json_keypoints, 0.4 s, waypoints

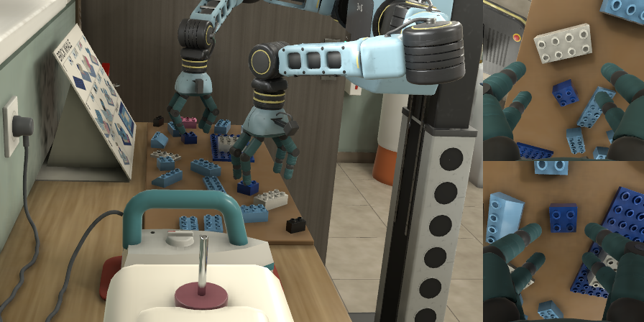R 483 -49 57, 0 0 -100, -97 -24 0, 43, tips 19 -30 131, 19 30 131, -19 30 131, -19 -30 131. L 364 302 65, 0 -1 -100, 91 41 0, 76, tips 18 46 131, 19 -46 131, -19 -46 131, -19 46 131. Base. Camera 583 1559 506, -13 -94 -31, -99 12 6
{"right": {"points": [482.9, -48.8, 177.2, 513.6, -41.5, 57.1, 452.0, -56.7, 57.2], "thumb": [18.6, -30.1, 131.3], "index": [18.6, 29.5, 131.2], "middle": [-18.6, 29.6, 131.2], "ring": [-18.6, -29.6, 131.2]}, "left": {"points": [362.9, 303.9, 185.4, 407.5, 322.2, 65.4, 319.5, 282.8, 65.4], "thumb": [18.3, 46.2, 130.6], "index": [18.6, -46.4, 131.1], "middle": [-18.6, -45.6, 131.0], "ring": [-18.6, 45.6, 131.2]}, "base": [0.0, 0.0, 0.000]}

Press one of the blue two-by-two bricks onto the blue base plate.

{"right": {"points": [482.3, -49.3, 177.5, 512.9, -42.9, 57.4, 451.2, -57.5, 57.6], "thumb": [18.6, -30.3, 131.4], "index": [18.6, 29.9, 131.3], "middle": [-18.6, 29.9, 131.3], "ring": [-18.6, -30.0, 131.2]}, "left": {"points": [362.3, 318.1, 177.9, 400.5, 346.7, 57.8, 324.5, 288.0, 58.1], "thumb": [18.1, 46.2, 130.3], "index": [18.6, -46.1, 131.1], "middle": [-18.6, -45.1, 130.8], "ring": [-18.6, 45.9, 131.2]}, "base": [0.1, -0.1, 0.000]}
